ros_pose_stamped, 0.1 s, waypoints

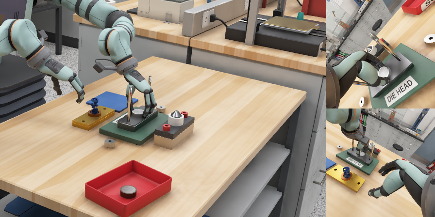R 477 -163 113, 0 39 -92, 100 0 0, 54, tips 12 6 105, 18 73 106, 3 72 105. L 611 -23 52, 0 0 -100, -100 1 0, 30, tips 11 -17 104, 18 -59 106, 3 -58 106. Base. Camera 1241 -1231 619, -39 84 -38, 89 45 8
right_pose: {position: {x: 0.4766, y: -0.1627, z: 0.1129}, orientation: {x: -0.694, y: -0.692, z: -0.140, w: 0.139}}
right_gripper: {position: 0.0545}
right_thumb: {thumb_x: 0.0125, thumb_y: 0.0055, thumb_z: 0.1047}
right_index: {index_x: 0.0178, index_y: 0.0727, index_z: 0.1056}
right_middle: {middle_x: 0.0032, middle_y: 0.0725, middle_z: 0.1052}
left_pose: {position: {x: 0.6107, y: -0.0227, z: 0.0524}, orientation: {x: -0.705, y: 0.710, z: -0.001, w: 0.002}}
left_gripper: {position: 0.0295}
left_thumb: {thumb_x: 0.0111, thumb_y: -0.0166, thumb_z: 0.1043}
left_index: {index_x: 0.0184, index_y: -0.0591, index_z: 0.1056}
left_middle: {middle_x: 0.0032, middle_y: -0.0583, middle_z: 0.1057}
base: {forward: 0.0000, left: 0.0000, turn_left: 0.000}

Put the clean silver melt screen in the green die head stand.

right_pose: {position: {x: 0.4770, y: -0.1632, z: 0.1127}, orientation: {x: -0.694, y: -0.692, z: -0.141, w: 0.140}}
right_gripper: {position: 0.0539}
right_thumb: {thumb_x: 0.0126, thumb_y: 0.0052, thumb_z: 0.1047}
right_index: {index_x: 0.0178, index_y: 0.0728, index_z: 0.1056}
right_middle: {middle_x: 0.0033, middle_y: 0.0727, middle_z: 0.1052}
left_pose: {position: {x: 0.6124, y: -0.0239, z: 0.0518}, orientation: {x: -0.704, y: 0.710, z: -0.001, w: 0.000}}
left_gripper: {position: 0.0150}
left_thumb: {thumb_x: 0.0130, thumb_y: -0.0282, thumb_z: 0.1022}
left_index: {index_x: 0.0179, index_y: -0.0515, index_z: 0.1040}
left_middle: {middle_x: 0.0038, middle_y: -0.0532, middle_z: 0.1042}
base: {forward: 0.0002, left: 0.0004, turn_left: -0.001}
